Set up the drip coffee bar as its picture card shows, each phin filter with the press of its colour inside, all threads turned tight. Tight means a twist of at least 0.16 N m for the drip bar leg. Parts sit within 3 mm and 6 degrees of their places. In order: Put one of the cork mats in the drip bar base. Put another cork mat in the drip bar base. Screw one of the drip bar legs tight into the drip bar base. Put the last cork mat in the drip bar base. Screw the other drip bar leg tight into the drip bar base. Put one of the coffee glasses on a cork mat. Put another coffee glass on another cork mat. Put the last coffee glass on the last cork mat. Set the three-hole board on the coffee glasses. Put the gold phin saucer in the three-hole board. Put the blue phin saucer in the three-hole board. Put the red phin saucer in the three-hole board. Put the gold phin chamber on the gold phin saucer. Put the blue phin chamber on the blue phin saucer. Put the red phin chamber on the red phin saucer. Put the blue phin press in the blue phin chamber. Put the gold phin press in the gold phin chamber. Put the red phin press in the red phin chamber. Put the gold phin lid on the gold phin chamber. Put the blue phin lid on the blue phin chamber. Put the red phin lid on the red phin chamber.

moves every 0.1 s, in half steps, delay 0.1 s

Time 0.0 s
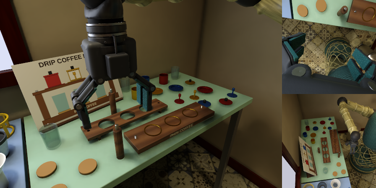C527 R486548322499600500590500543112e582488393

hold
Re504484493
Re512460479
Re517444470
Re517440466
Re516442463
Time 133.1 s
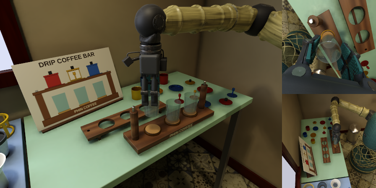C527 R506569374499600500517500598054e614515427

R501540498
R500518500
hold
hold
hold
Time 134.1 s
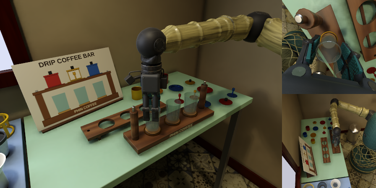C527 R507581374500600499517501599055e613521429

hold
hold
R498500499
hold
hold
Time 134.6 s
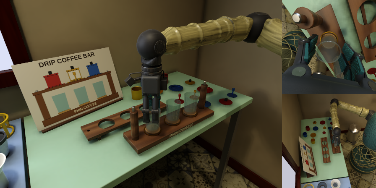C527 R507582374500600499517501599066e613522429

hold
R500476500e501492498
R499448502500504500507e502480496
R495418506500528500500e501456489
R486406515501556498513e499440484
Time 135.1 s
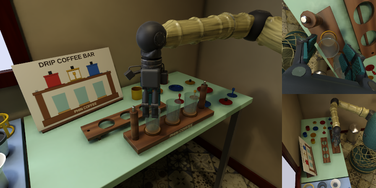C527 R507575374500600499521501598073e614520429

R468414533501580498500e490440479
R454436549500594500510e484448479
R447468558500598500500e478460480
R444494559502600501510e472476484
R445518558503600499500
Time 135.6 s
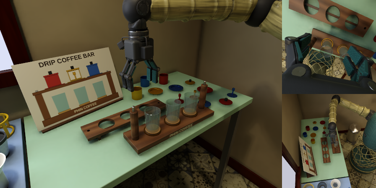C527 R496558386500600499585500553096e611506424

R449538553502600501506
R457554546502600501500
R465566539502598501500
R473582531502598501500
R480594522502596501500
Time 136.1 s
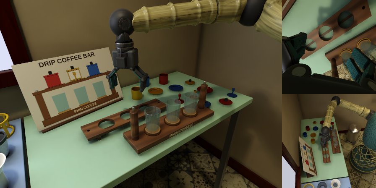C527 R485568398500600499596500471108e603505421

R488596512502582501500e482528505
R493586505502562501500
R499566502502536501500
R500542500502516501500
R501518498
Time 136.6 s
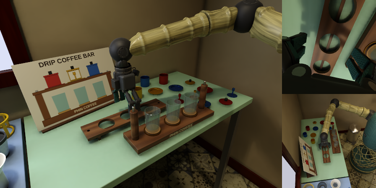C527 R482592401500600500556500417108e598511422

hold
R500500500
hold
hold
hold
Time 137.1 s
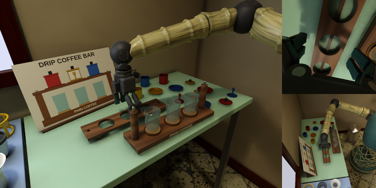C527 R482593401500600500556500417108e598511422

R502520496500498500494
R504540496
R504548497
R500540500
R499524497
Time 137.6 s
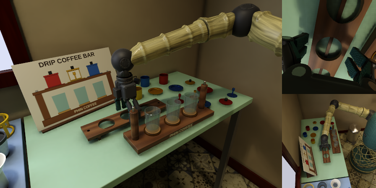C527 R483601401500600500556500417102e597514423

hold
R500500500
R500500500500500500475
hold
hold
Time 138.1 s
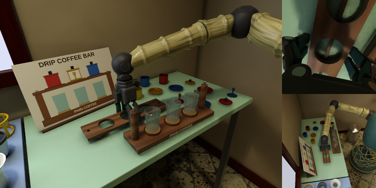C527 R483603401500600500556500417090e596516423

hold
hold
hold
R500478500
R503452499
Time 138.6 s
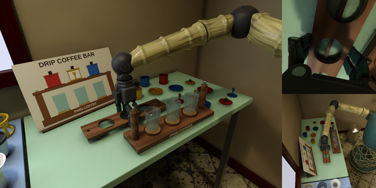C527 R483603401500600500556500417087e596516423

R511422496
R524406492
R537402489
R544406488500502500500
R547408485
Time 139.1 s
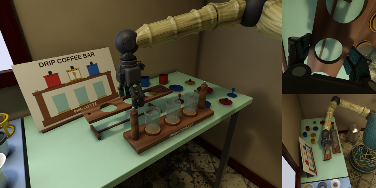C527 R489581399499600501556501417087e603505422

R548406484498502499500e551462496
R554410484
R560418483
R571430479
R581448475501502498500
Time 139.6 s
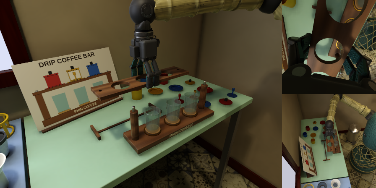C527 R503558394499600500555501417087e619494421

R589480473
R591510474
R578534478
R555542483
R529540490
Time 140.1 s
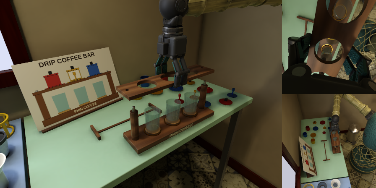C527 R525558388499600501555501416087e639491421

R509532495
R500516500498502499500
hold
R501498498500500500500
hold
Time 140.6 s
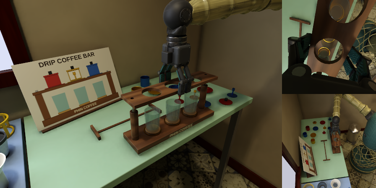C527 R528563387500600500554500416087e642494422

hold
hold
R498498499
hold
hold
